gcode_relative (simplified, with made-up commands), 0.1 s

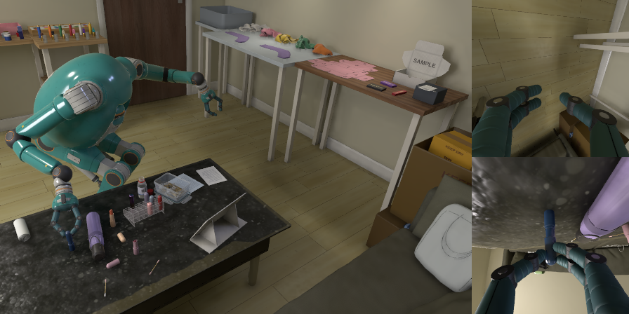R 204 -632 492, 41 -72 -55, 87 49 1, 12, tips 0 -15 145, 12 12 146, -12 16 147. L 560 414 575, 47 19 -86, 67 56 48, 27, tips 0 23 145, 12 -21 146, -12 -21 146. Base. Camera 896 -1522 1438, -9 85 -51, 99 14 6

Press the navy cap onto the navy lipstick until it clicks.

T1 G91 G1 X-0.1 Y0.7 Z-4.4 A-1.1 B-0.4 C0.0 S0.0
T2 G91 G1 X0.0 Y0.0 Z0.0 A0.0 B0.0 C0.0 S27.9
